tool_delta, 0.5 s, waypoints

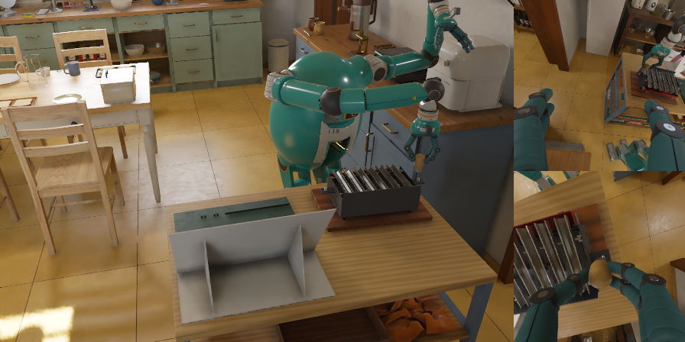R 523 750 1337, -1 100 1, 100 1 -5, 22, tips 0 -21 145, 12 19 146, -12 18 146. L 756 512 1790, 12 65 -75, -96 -12 -26, 126, tips 0 75 145, 12 -74 147, -12 -74 147. Base. Camera 940, -1 51 86, 100 3 0

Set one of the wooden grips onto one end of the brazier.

R503508511499500494485t500516494i500485494m500487495 L501501499500500500500 B500500500
